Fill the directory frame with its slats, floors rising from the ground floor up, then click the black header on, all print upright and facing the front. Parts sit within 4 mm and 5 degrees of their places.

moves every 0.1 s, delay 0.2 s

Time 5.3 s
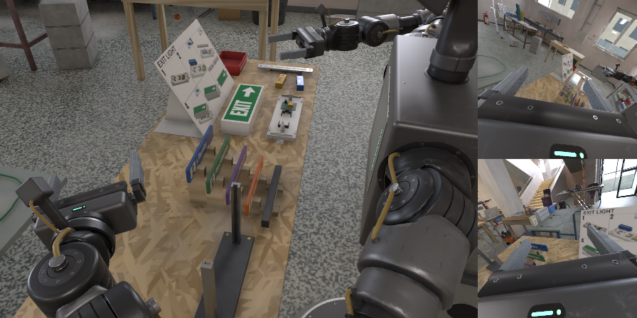C538 R524609518402507480479499598110e654599543 L445591363480507598596481521110e506622268

hold
B495500504
B482500514
B466499526
R505497497 L506497496 B454499536
B448498541
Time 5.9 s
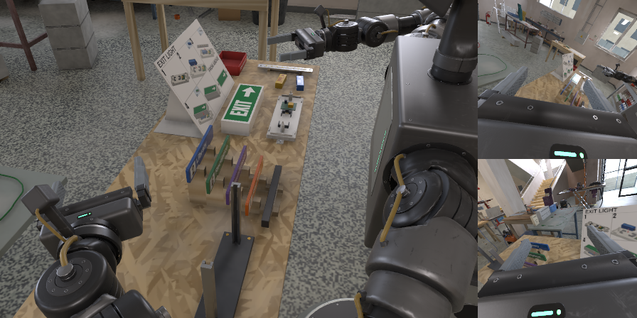C538 R525610514403507476476499597110e655599543 L452592356476507597595481525110e517622263

B451498539
B459499532
B474499518
R497502502 L496502503
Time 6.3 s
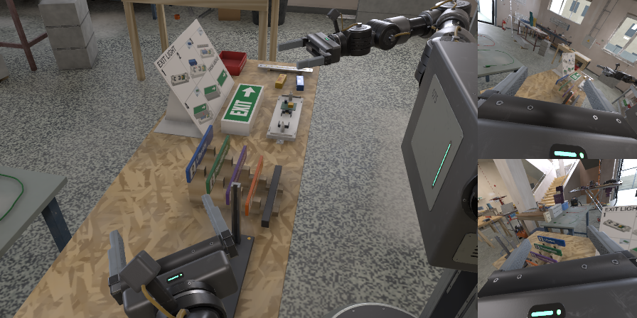C538 R535608498407507465465499594110e658599543 L480591333465507593592482536110e552622249

hold
hold
hold
hold
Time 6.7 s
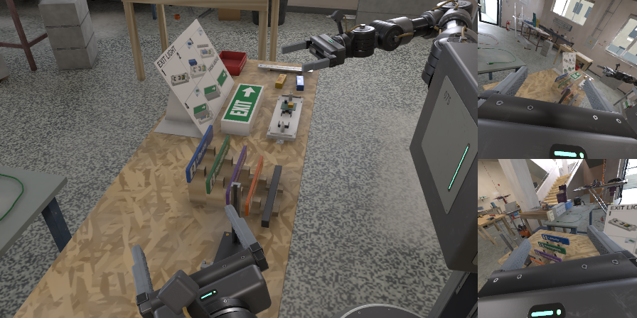C538 R534609498407507464464499593110e659599543 L480592333465507593591481536110e556622248

R499503496502498500500
R494509491505496499500
R487516485509494498500
R485520480512492498500
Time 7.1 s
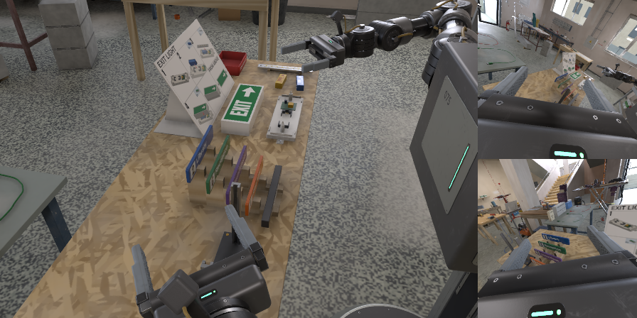C538 R533611495408509462461495592110e657599544 L481591332465507593591482536110e556622248

R485523476514490497500
R485525474514489497500
R485525474515489497500
R486526473515489497500
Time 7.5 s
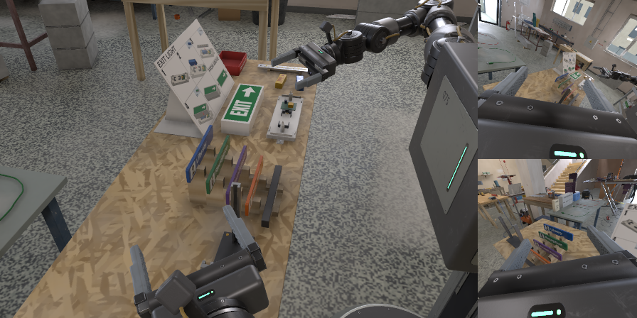C538 R528619488413519454450482585110e644597548 L481591332465507593591482536110e556622248

R488526473515489497500
R490526473515489497500
R491526474515489497500
R492526474515490497500
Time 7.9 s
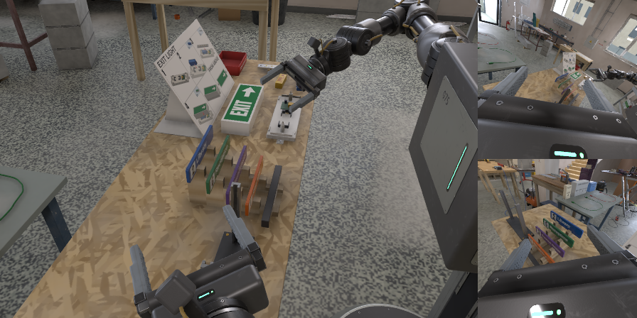C538 R522630476423534446436467569110e627597551 L481592332465507593591481536110e556622248

R494526473515490497500
R495526473515489497500
R497526473515489497500e453495494
R498526473516489497500
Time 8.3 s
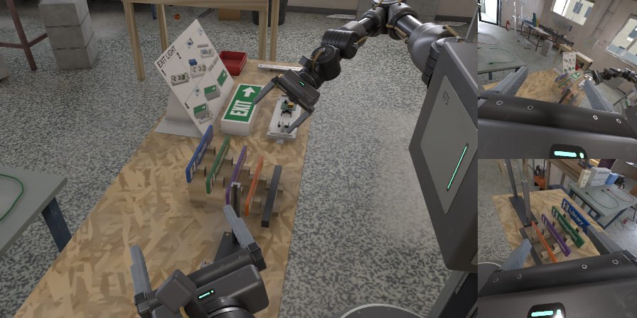C538 R519639467432547444427459554110e610596551 L481592333464507593591481536110e556622248

R500526472516489497500
R501526472515489497500
R503526472515489497500
R505526472515489497500
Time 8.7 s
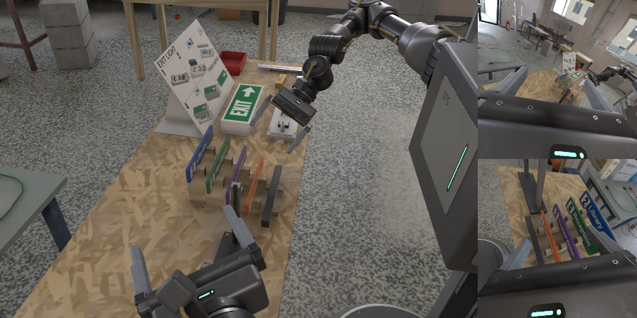C538 R519650456442561445419453533110e591595547 L481592332464507593591481536110e556622248

R506524474515490497500
R506522476513491498500e453492474
R505516481510493498500
R505511488507495499500
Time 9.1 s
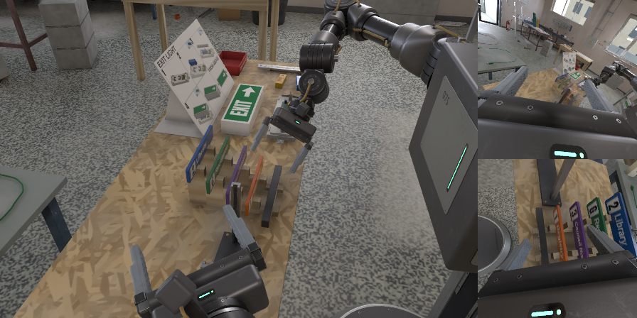C538 R521659445452573451414451512110e571593538 L481592332465507593591481536110e556622248

R503505494
hold
hold
hold
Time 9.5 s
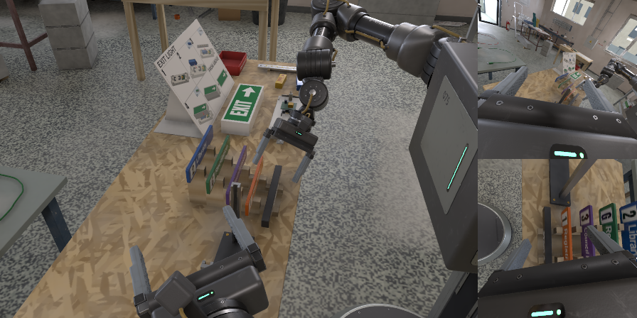C538 R522662442455576454413452505110e564591534 L481592332465507593591481536110e556622248

hold
R494498501500501497487
R486496502499502494460
R474492504498503491500
R466490505497504488460
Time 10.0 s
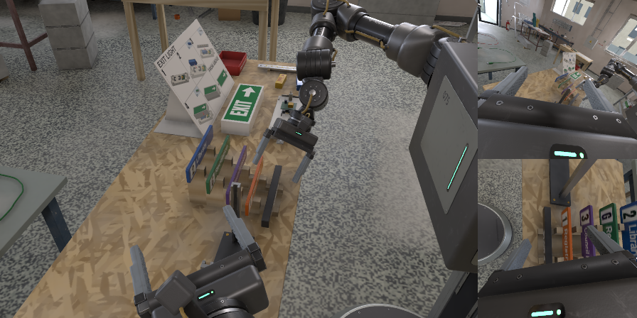C538 R520662442456577454412454506104e563590533 L481591333465507593591481536110e556622248

R460487506496505485464
R457486506495505484463
R455486506495505484500e481486481
R455486506496505484486
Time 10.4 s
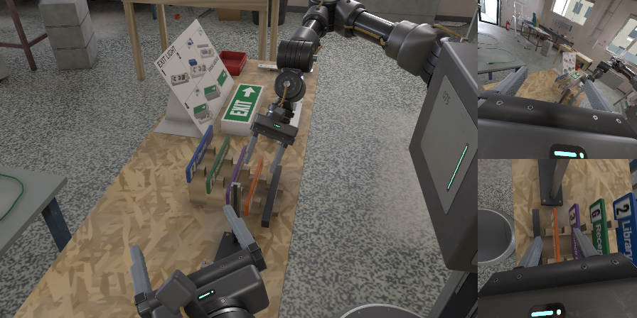C538 R505657445469582451405472514039e559585529 L481592332464507593591481536110e556622248

R459486506497505485500
R463487505497505486500
R472491504497504490500
R481494503498503494500
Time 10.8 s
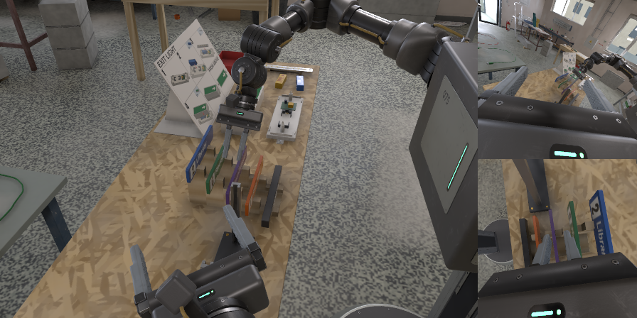C538 R490652447482584449402492520025e550580520 L481592332464507593591481536110e556622248

R491497502499501497500
hold
hold
hold
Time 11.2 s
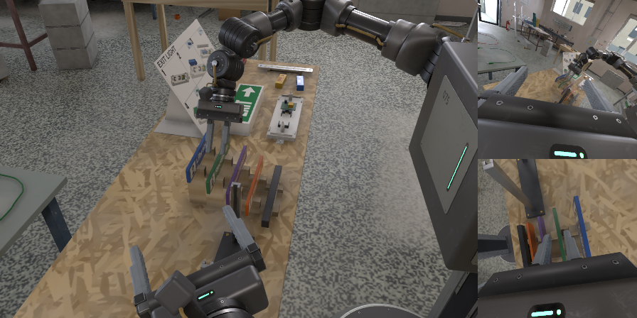C538 R483650448488584447403501524025e547579516 L481592332465507593591481536110e556622248

hold
R500504501503500500500
R501509502506500499500
R501514502509500498500
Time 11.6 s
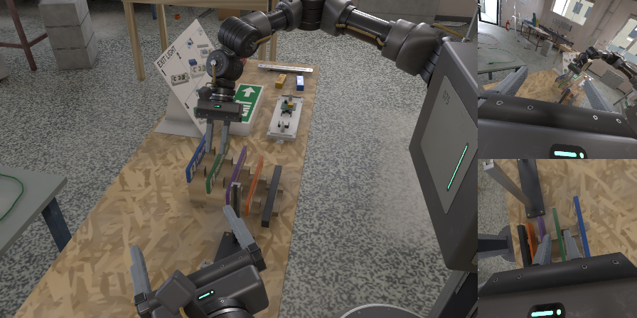C538 R484651448488585449403500523025e547579516 L481591333465507593591481536110e556622248

R501517502511500498500
R501523502512500498500
R500527502511500498500
R500527502508500498500
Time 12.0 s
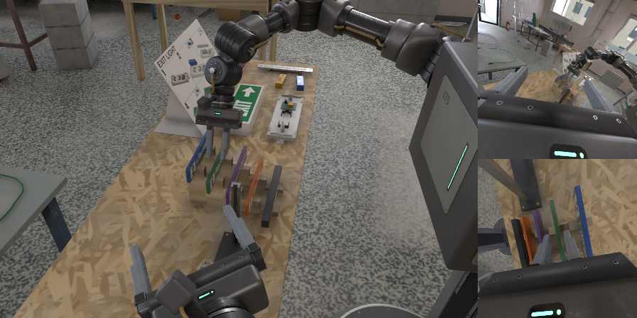C538 R484657449490591459403500523025e543578510 L481592332465507593591481536110e556622248

R500521501505500499500
R500511501
R501504501
hold
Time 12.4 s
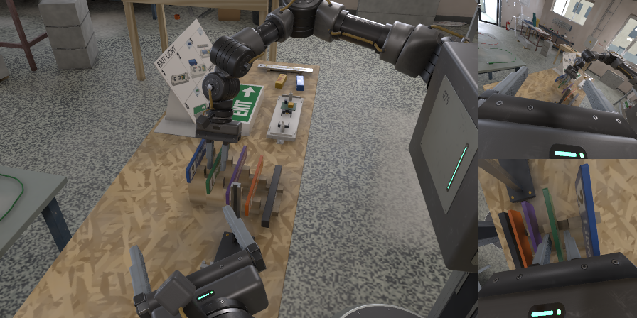C538 R484666449492594467403500523025e539581506 L481592332465507593591481536110e556622248

R501500500500500500474
R500500500
hold
hold
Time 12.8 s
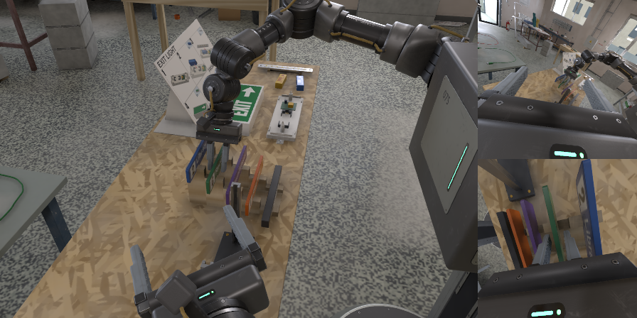C538 R484666449492594467403500523013e539581506 L481592332465507593591481536110e556622248

hold
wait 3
R500491499
R500481496
R501467488
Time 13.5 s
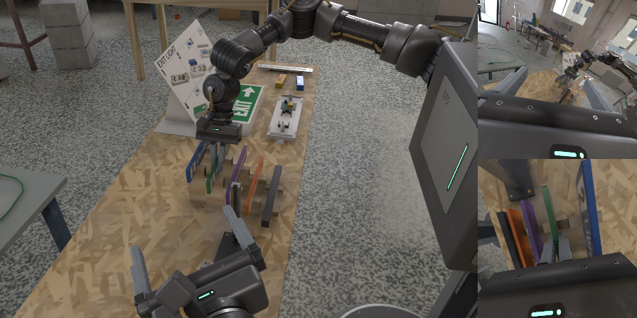C538 R484665449492594467403500523007e539581506 L481592332465507593591481536110e556622248

R503459479
R503455468
R504458461
R504465453e493476470
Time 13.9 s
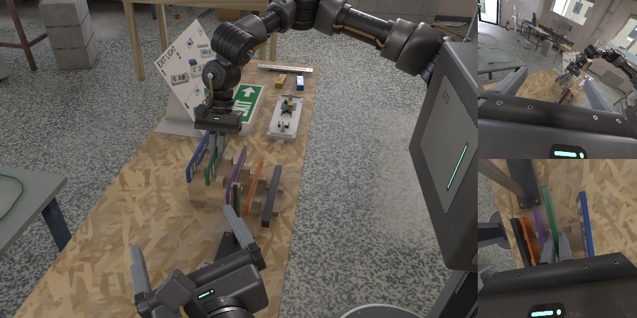C538 R484651442491594467403499524007e539572502 L481591333465507593591482536110e556622248

R504472448
R505479445
R505483443
R505487442
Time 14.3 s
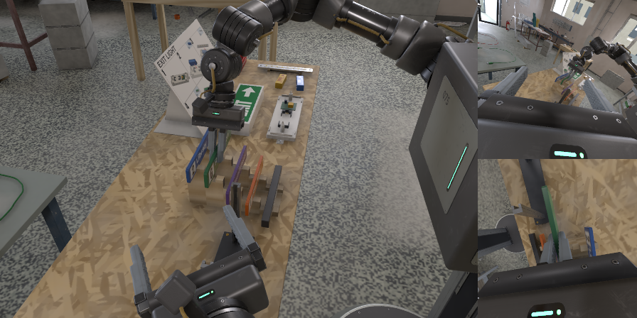C538 R486639423492594467403500523007e536564489 L481592332465507593591481536110e556622248

R506490441
R506491440
R506493440
R505495444
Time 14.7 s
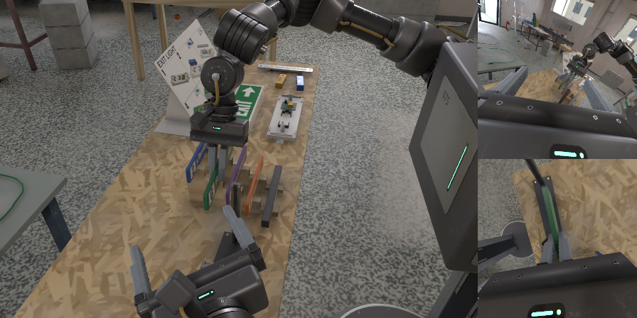C538 R488635400492594467403500523007e532562471 L481592333465507593591481536110e556622248

R504498448
R503500460
R503501473
R502500487
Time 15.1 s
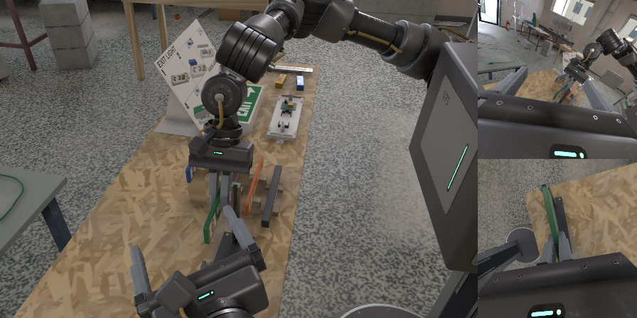C538 R489634379492594467403500523007e531562453 L481592332465507593591481536110e556622248

R501500496
hold
hold
hold
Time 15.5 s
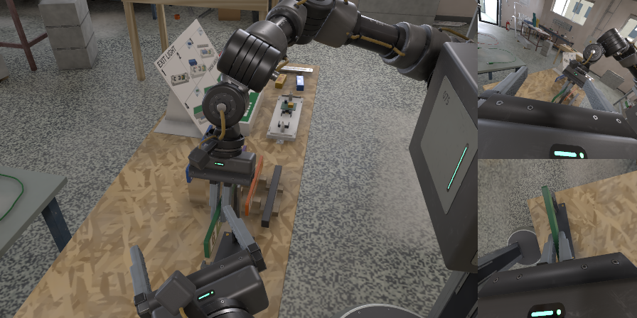C538 R489634376492594467403500523007e531562450 L481592333465507593591481536110e556622248

R500506501
R500512501
R500515501
R500515501
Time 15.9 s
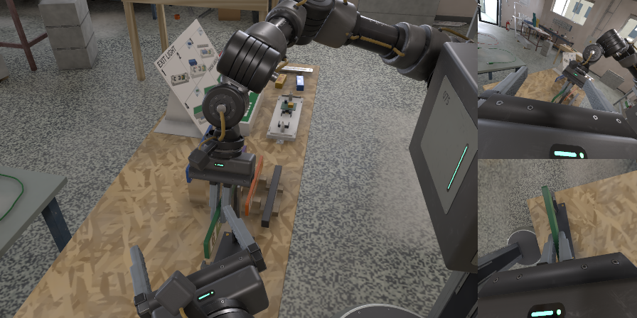C538 R489637376492594467403500523007e530564451 L481592332465507593591481536110e556622248

R500523501
R500532501
R500540500
R500545500
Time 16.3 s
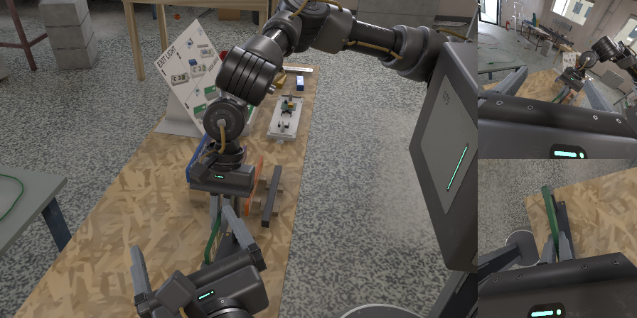C538 R489647376492594467403500523007e528569451 L481592332465507593591481536110e556622248

R500548501
R500548501
R500548501
R501548500
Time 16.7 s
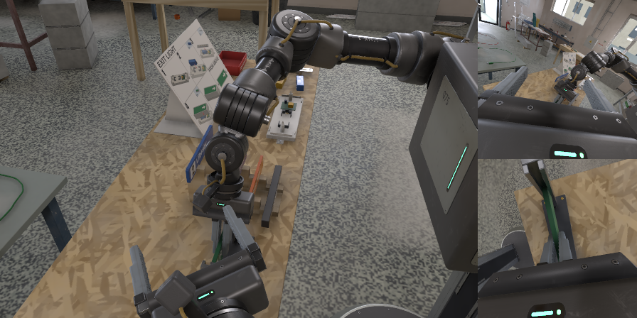C538 R489665376492594467403500523007e526581451 L481592332465507593591481536110e556622248

R501544500
R500539501
R500528500
R500518500
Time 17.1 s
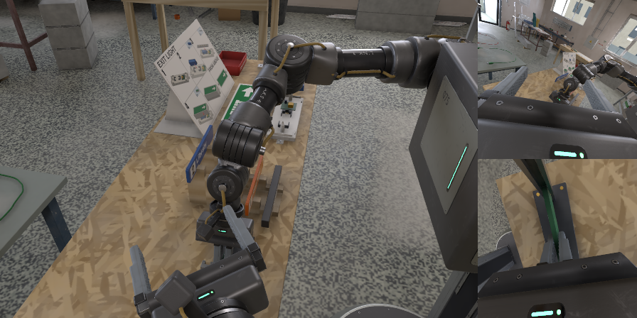C538 R489681376492594467403500523007e525593449 L481592332465507593591481536110e556622248

R501507500
hold
hold
R500501501
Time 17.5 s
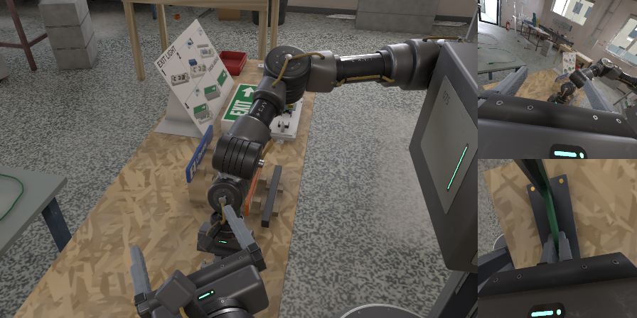C538 R489685376492594467403500523007e525596449 L481592332465507593591481536110e556622248

hold
R500501501500500499518
hold
hold
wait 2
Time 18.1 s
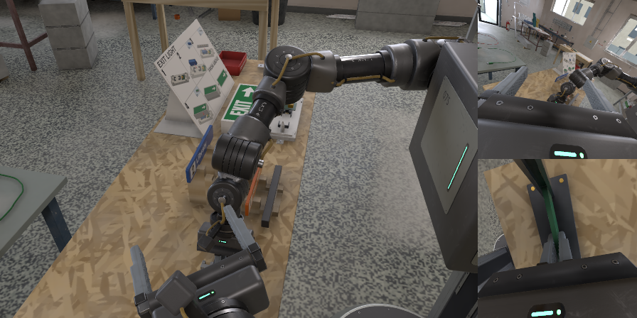C538 R489686376493594467403501523023e525597448 L481592332465507593591481536110e556622248

hold
R500495500
R500486500
R500472500
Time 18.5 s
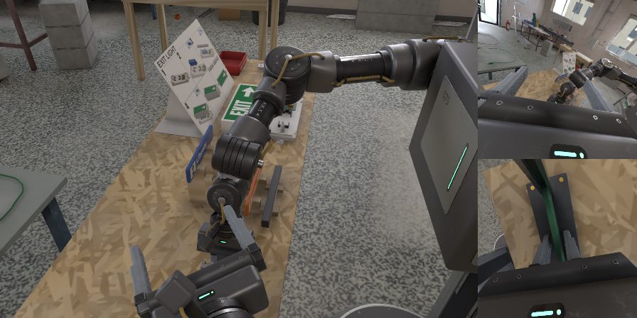C538 R489685376492594467403500523025e525596448 L481592332465507593591481536110e556622248

R500458500
R500448500
R501443500500500500500
R501442503
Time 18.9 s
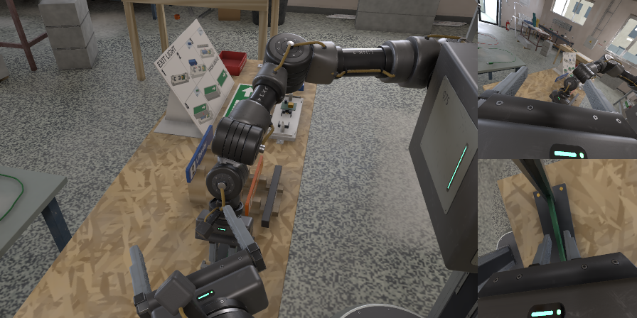C538 R489671376492594467403500523025e525587450 L481592332465507593591481536110e556622248

R503442508499500500500
R505447519497500500500
R509454531496500501500
R510463542495500501500e510478557
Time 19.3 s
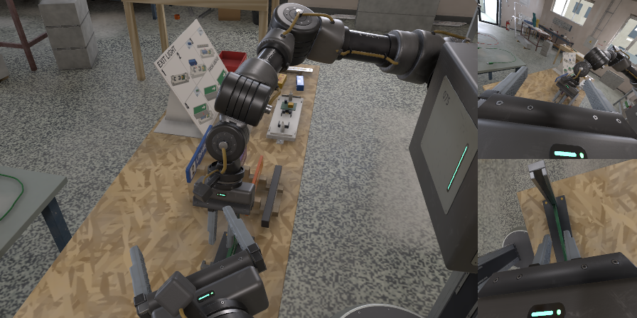C538 R490648379492593466403500524025e527572456 L481592332465507593591481536110e556622248

R512471549493500501500e512486564
R514481553493500501500
R515489555493500501500
R515498555493500501500
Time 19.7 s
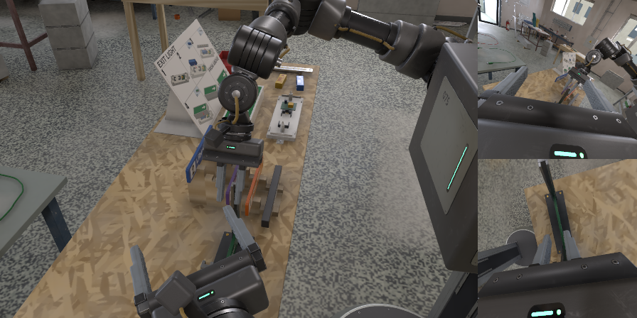C538 R495636397489590458403500524025e532566480 L481591332465507593591481536110e556622248

R515507555493500501500
R515518553495500501500
R514526551496499500500
R513534546497499500500
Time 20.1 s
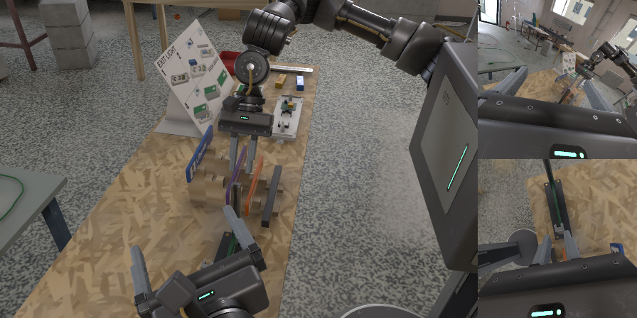C538 R502639420487586450403499524025e542572506 L481591333465507593591481536110e556622248

R511539543498500500500e523527538
R510541537498500500500e521526531
R509542534
R508538527
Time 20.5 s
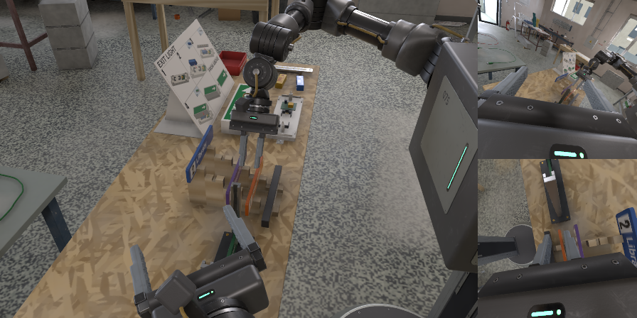C538 R506654436487584447403500524025e551582521 L481591332465507593591481536110e556622248

R505528519
R502517510
R501507504
hold
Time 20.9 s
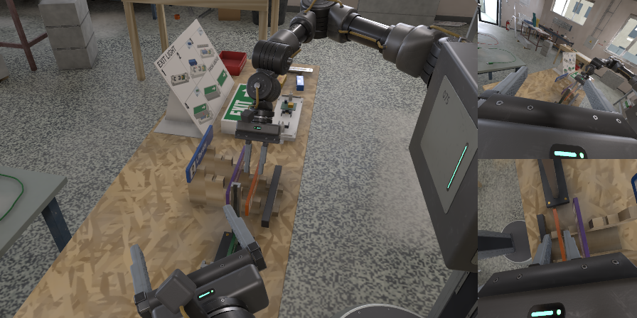C538 R508664443487584447403500524025e555590527 L481591333465507593591481536110e556622248

hold
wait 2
R500508500502500500500
R500517500503500499500
R500527500504500499500
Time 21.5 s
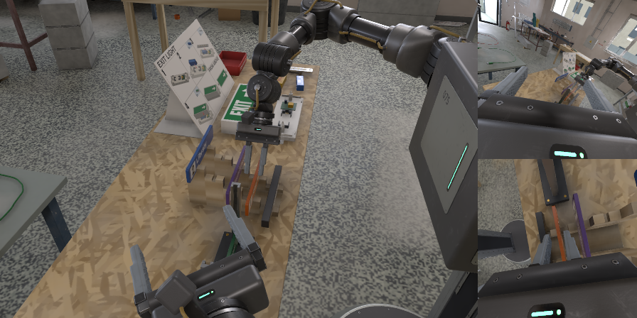C538 R508664443487584447403500524025e555591526 L481592333465507593591481536110e556622248

R500531501503500499500
R500528501502500500500
R500521501
R500511500
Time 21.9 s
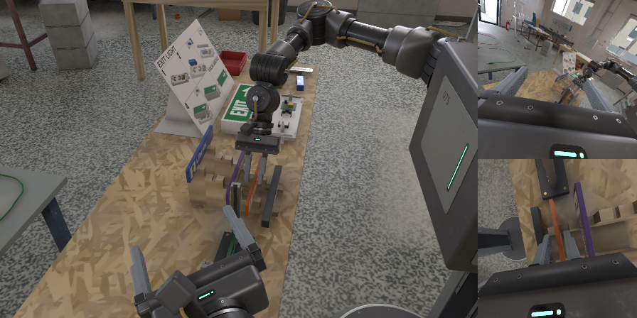C538 R508676443489587451403500523025e552596524 L481592332465507593591481536110e556622248

hold
hold
R500499500500500500475
hold
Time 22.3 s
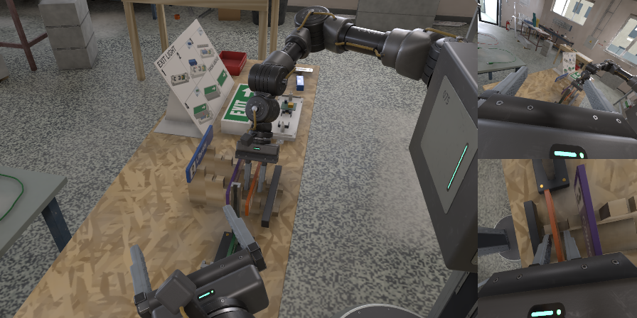C538 R508679443488587451403500524025e552598524 L481592332465507593591481536110e556622248

hold
hold
hold
hold
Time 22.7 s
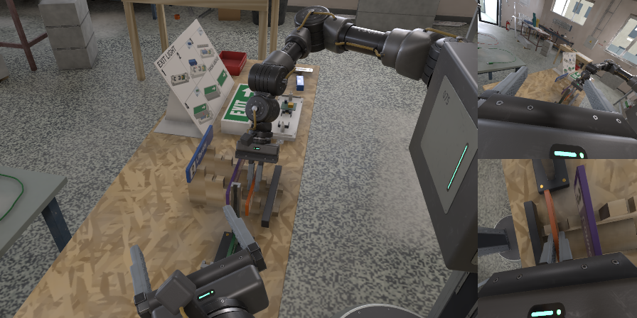C538 R508679443488586451403500524007e552598524 L481592332465507593591481536110e556622248

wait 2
R501492500
R500482499
R499467496e500476497
R498457492
R498449489
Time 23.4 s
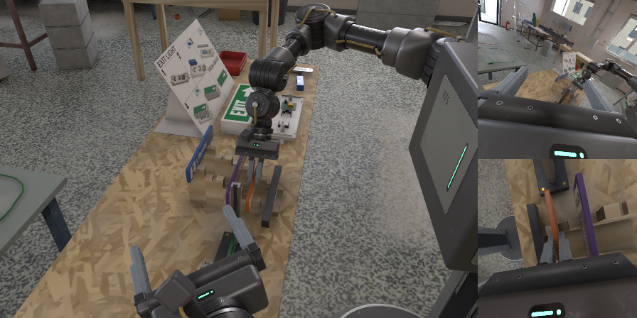C538 R508670443488586451403500524007e552594524 L481592333465507593591481536110e556622248

R497445487
R497444486
R496445484
R494448480
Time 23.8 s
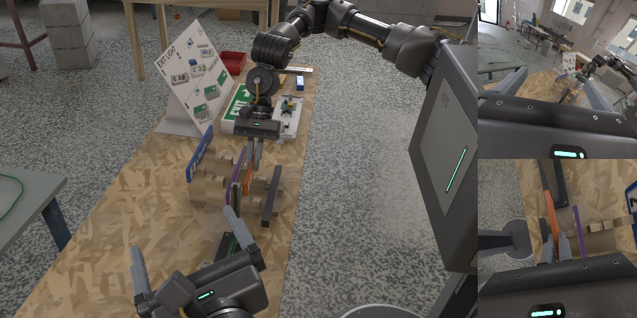C538 R507649438488586451403500524007e552581521 L481592332465507593591481536110e555622248

R492451473e489467476
R490459464e484470469
R489469455e480476462
R487484450
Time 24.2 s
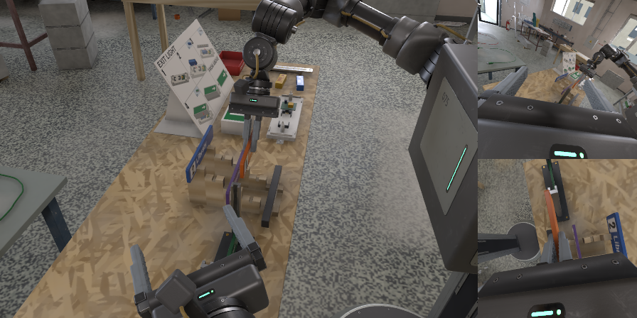C538 R504633428488587451403500524007e548568513 L481591333465507593591482536110e556622248

R485493447
R485502446
R486505445
R486507445
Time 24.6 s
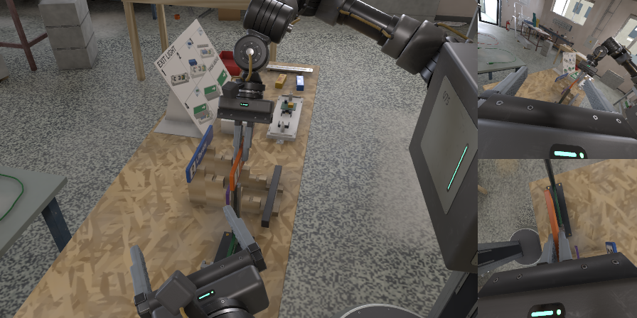C538 R498629408489587452403500523007e538565495 L481592332465507593591481536110e556622248

R486507445
R486507448
R487506453
R490504465
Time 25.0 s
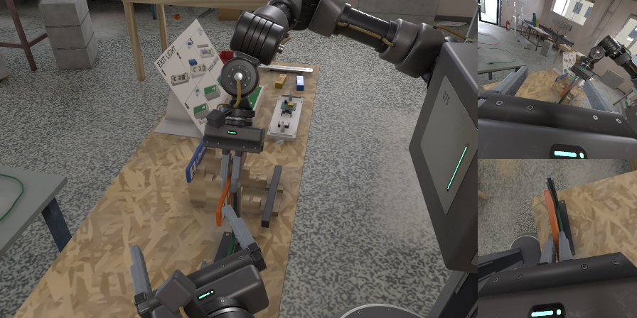C538 R492632387489587451403500523007e531567475 L481592332465507593591481536110e556622248

R494503477
R497501489
hold
hold
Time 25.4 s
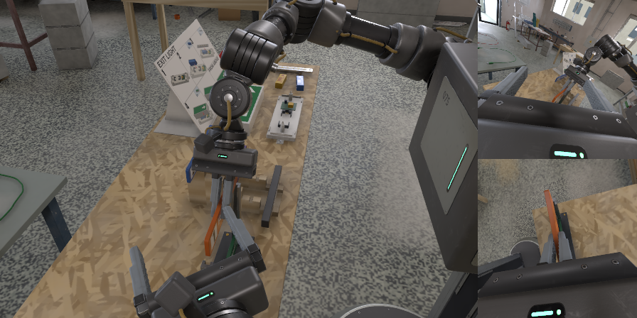C538 R489633375488587451403500524007e529568464 L481592332465507593591481536110e556622248

hold
hold
R500505501
R500511501
R500515501
